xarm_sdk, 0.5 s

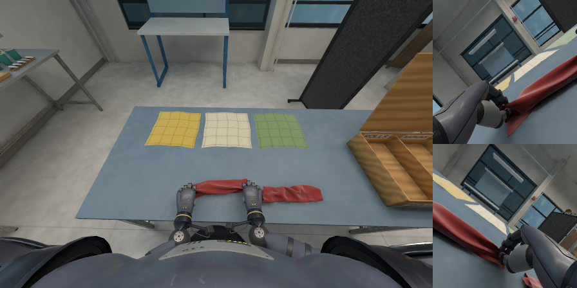R 352 -135 30, 59 -1 -81, 81 -1 59, 0, tips 16 42 122, 21 56 125, 4 55 124, -13 52 122, -27 54 109. L 341 108 31, 59 -1 -81, -81 1 -59, 0, tips 16 -43 122, 21 -56 125, 4 -53 124, -12 -50 122, -27 -52 109. Base. Head 0 54. Camera 123 0 716, 58 0 -81, 0 -100 0
right.set_servo_cartesian([352.2, -135.4, 30.2, 144.1, 0.1, 89.4])
right.set_gripper_position(0)
right.move_thumb(15.9, 42.4, 122.0)
right.move_index(21.0, 56.1, 124.7)
right.move_middle(3.9, 55.0, 123.9)
right.move_ring(-12.6, 52.1, 121.7)
right.move_little(-27.2, 54.3, 109.1)
left.set_servo_cartesian([341.2, 107.8, 30.8, -144.1, 0.1, -90.7])
left.set_gripper_position(0)
left.move_thumb(15.5, -42.9, 122.4)
left.move_index(20.7, -55.8, 125.0)
left.move_middle(3.8, -53.5, 124.2)
left.move_ring(-12.1, -50.3, 121.7)
left.move_little(-27.2, -52.0, 109.5)
base.move(0.0, 0.0, 0.0)
head.move(0.0, 54.3)

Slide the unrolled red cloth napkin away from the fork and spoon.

right.set_servo_cartesian([350.7, -135.2, 28.2, 143.9, 0.1, 89.4])
right.set_gripper_position(5)
right.move_thumb(16.6, 50.4, 119.1)
right.move_index(20.5, 49.0, 122.0)
right.move_middle(4.0, 53.4, 123.2)
right.move_little(-28.0, 55.1, 109.1)
left.set_servo_cartesian([339.6, 107.7, 28.7, -144.0, 0.1, -90.7])
left.move_thumb(16.8, -51.8, 118.3)
left.move_index(20.2, -47.6, 121.9)
left.move_middle(4.0, -52.3, 123.5)
left.move_little(-27.1, -52.0, 109.5)
head.move(-0.1, 54.3)
